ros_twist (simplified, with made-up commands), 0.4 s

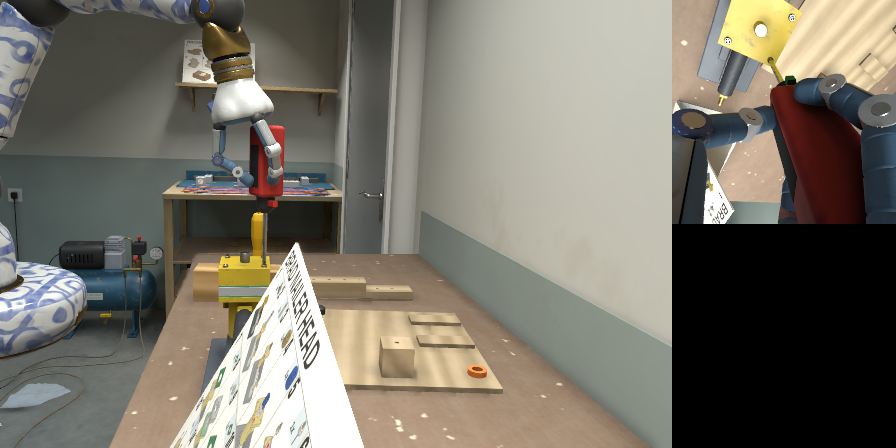R 562 -136 311, 23 2 -97, 97 -2 23, 31, tips 0 -13 140, 30 -1 143, -16 21 144. Base. Camera 559 -982 400, 14 97 -18, 99 -14 3

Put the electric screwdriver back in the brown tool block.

twist: {linear: {x: 0.001, y: -0.003, z: 0.017}, angular: {x: 0.00, y: 0.02, z: 0.61}}
gripper: {position: 0.016}
thumb: {thumb_x: 0.000, thumb_y: 0.000, thumb_z: 0.000}
index: {index_x: 0.000, index_y: 0.003, index_z: 0.000}
middle: {middle_x: 0.000, middle_y: 0.000, middle_z: 0.001}
cmd_vel: {linear: {x: 0.000, y: 0.000}, angular: {z: 0.000}}
